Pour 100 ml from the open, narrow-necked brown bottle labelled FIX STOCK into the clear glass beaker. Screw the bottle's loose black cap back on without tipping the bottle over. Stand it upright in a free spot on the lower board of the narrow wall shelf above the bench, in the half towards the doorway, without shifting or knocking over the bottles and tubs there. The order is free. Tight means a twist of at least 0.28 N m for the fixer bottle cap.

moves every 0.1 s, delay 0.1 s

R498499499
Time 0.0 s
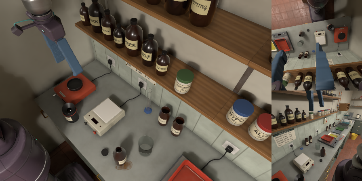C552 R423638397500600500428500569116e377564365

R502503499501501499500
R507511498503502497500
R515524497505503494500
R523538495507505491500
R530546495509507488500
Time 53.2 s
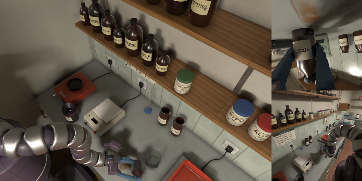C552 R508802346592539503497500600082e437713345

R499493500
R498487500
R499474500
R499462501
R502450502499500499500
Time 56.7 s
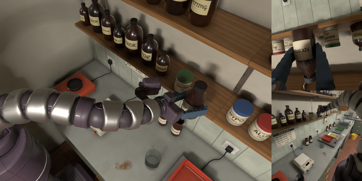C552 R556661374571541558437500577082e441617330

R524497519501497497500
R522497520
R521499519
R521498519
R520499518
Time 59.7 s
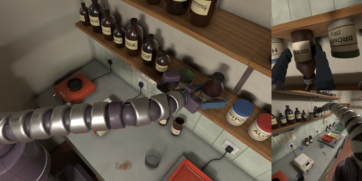C552 R575667390569539561434500575100e462639334

R478494484500499500500e484486484
R474493482
R472495479
R471493478499499501500
R468492475497499504500
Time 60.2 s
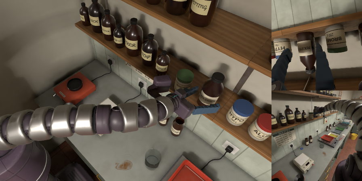C552 R565665382570538560434501575100e451631326

R464490472495499506500
R461486471494498508500
R462486472493498509500e481466494
R468488479494498508500
R478493486496499506500
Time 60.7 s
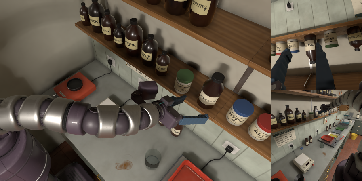C552 R548661366566549557435501576100e437615324

R487496495
hold
R497498501499499501500
hold
hold
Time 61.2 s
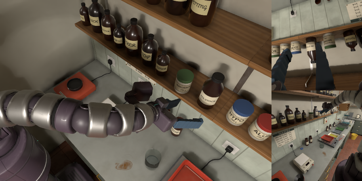C552 R543660362563554555434500575100e435610324

R493505500499500501500
R487515499499501501505
R479528497498502502500
R472539494496503504510
R468545493495503506500
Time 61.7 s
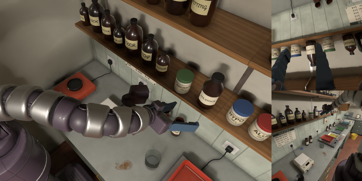C552 R539667361563555554435500576105e432610328

R467549494495503507505
R468550494495503507500
R468551494495503506500
R472552495495502506500
R477554496496502505500
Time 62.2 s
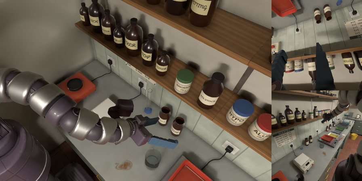C552 R523693357562563547440500580115e427614341

R482554496e505530510
R483556497498501503500e507533508
R484556498498501503500
R485556498498502503500
R485555496498502502500
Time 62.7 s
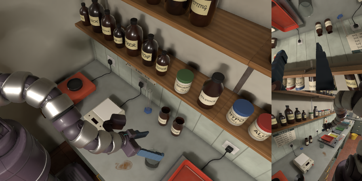C552 R514723356560567543442500582115e431631345

R484554497
R485553497499502501500
R485555497498502502500
R485555497498502502500e514535490
R484554497499502502500e513534487
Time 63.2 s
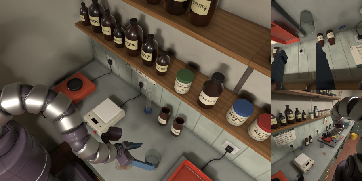C552 R507755354560570539445500583115e435652345

R485552497499502502500e512535486
R486547497e508535486
R488536498499501501500e505528490
R492522498499501501500
R495509499499501501500
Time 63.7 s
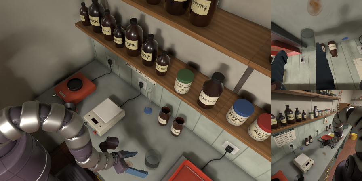C552 R501782352560571537447500585115e441671338

R498501499
hold
hold
hold
R499498500
R500498500
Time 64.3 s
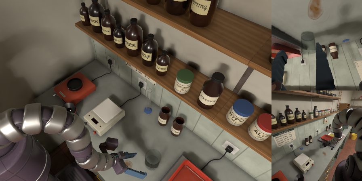C552 R500785352559572536448500585115e441673337

hold
R500498500
hold
hold
R503502502501500499500
R509507505502500497500
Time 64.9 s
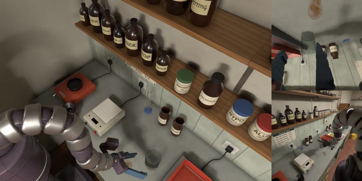C552 R501785352559572536448500585115e441673337

R516513509503500494500
R520518513504500493500
R522520513505500493500
R521519512505501493500
R519516511504501494500
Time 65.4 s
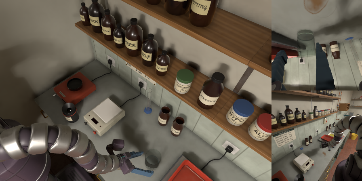C552 R512795358566563541447500585115e444686328

R516514511502500496500
R516512510501500497500
R513512508501501498496
R512508506
R508506503500500499495
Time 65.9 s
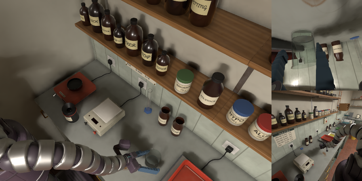C552 R522803363569558543448500585111e446702321

R504503501500500499500
hold
R499499500
hold
hold
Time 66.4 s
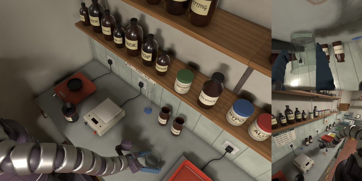C552 R524805364570557543448500585108e447706320

R498498500500500500460
R498498500500500500460
R499498500500500500460
R499498500500500500490
R499498500500500500490
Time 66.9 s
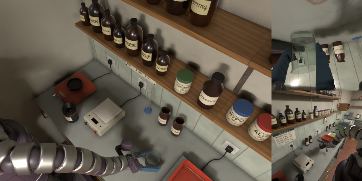C552 R524805363570557543448500585096e447706319

R499498500500500500490
hold
hold
hold
hold
R498496501
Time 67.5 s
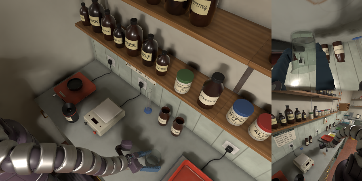C552 R524805363570557543448500585096e447706320

R498494502500501500500
R499490505500504500500
R500488508500508499500e497491523
R500490511499512500500
R498494513500515500500
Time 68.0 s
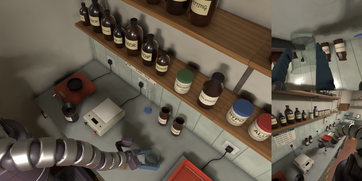C552 R524802366573557537455499590096e446703326

R499497514499518500500
R500498514499519499500
R500498513499519500500
R499498512499520500500
R499498513498520499500
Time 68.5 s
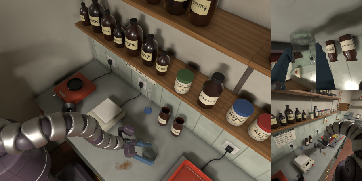C552 R525801373581558512486499599096e445700356

R497499514498520499500
R497499513498520500500
R497498512499519500500
R497500512499517499500
R497501510499514499500
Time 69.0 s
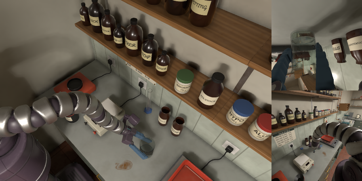C552 R525802381580558483521499598096e443701386

R496504506499510500500
R497505503499507500500
R498504501
R498502500
hold
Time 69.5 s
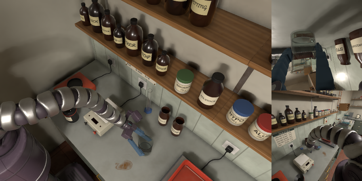C552 R524804384577557471535500594096e442706398

hold
R498500500
R498499499500500500520
hold
hold
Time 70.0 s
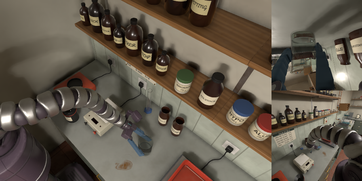C552 R524804384577557471535500594104e442706398

hold
R499498500
R499497502
R497495504
R491489507
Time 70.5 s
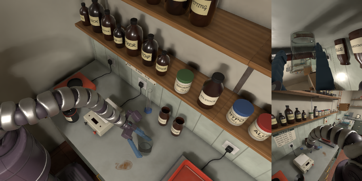C552 R524804384577557471535500594116e442706398

R485484508
R478481509
R474479510500500501500
R474475510500500502500
R475471510500499504500
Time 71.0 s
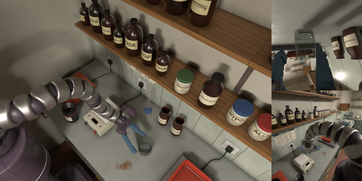C552 R514795389577558473533499594116e436696404

R478466508501498507500
R480460508502496509500e481447505
R480458508502495511500e481444502
R482459508502495511500
R484468506502496510500
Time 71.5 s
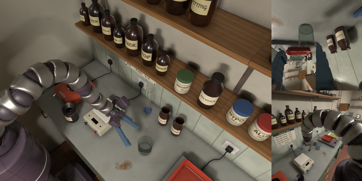C552 R503776394571568482525500597116e424671409

R489478505502498507500
R494488502501499504500
hold
hold
hold
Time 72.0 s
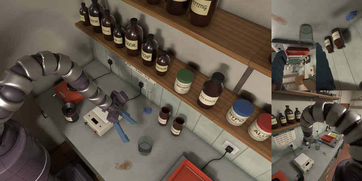C552 R499768395566574486521499598116e420657408

R498498499
hold
hold
hold
hold
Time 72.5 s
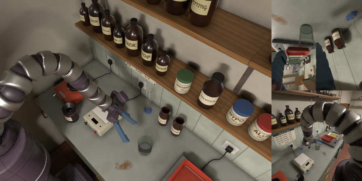C552 R499768395566574486522500598116e421657408

hold
hold
hold
hold
hold
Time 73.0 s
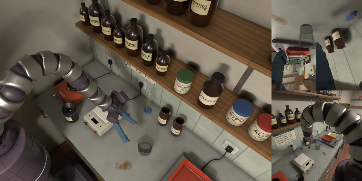C552 R499768395566574486522500598116e421657408

done
